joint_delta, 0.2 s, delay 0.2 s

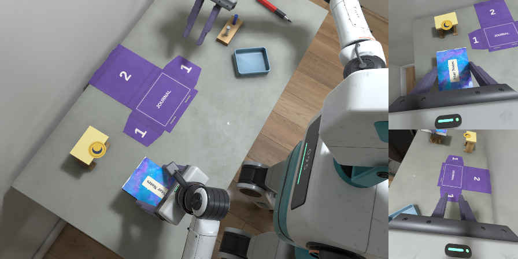R joints 56 71 -43 90 -66 84 -60, 482 -323 911, 16 62 -77, 97 -25 0, 34. L joints 64 40 -59 132 -126 99 60, 449 112 891, 50 -15 -85, -30 -95 0, 99. Torso joints 270. Base. Camera 380 318 1940, 2 -34 -94, -95 -29 9

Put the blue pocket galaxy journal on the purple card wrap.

R500500500500501500500500 L524460505430560430335490
